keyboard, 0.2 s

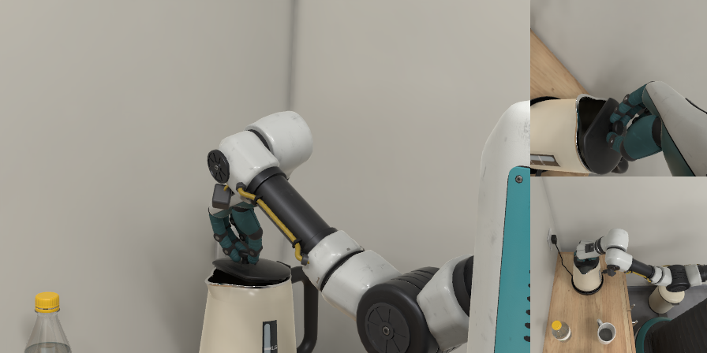R -14 362 1242, 25 92 30, -75 -1 66, 15, tips 15 33 124, 21 61 125, 4 66 126, -12 57 122, -28 59 109. Camera 609, 1 19 98, 100 -4 0

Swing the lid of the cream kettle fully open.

> d5 r13 w4 k2 j5 x15
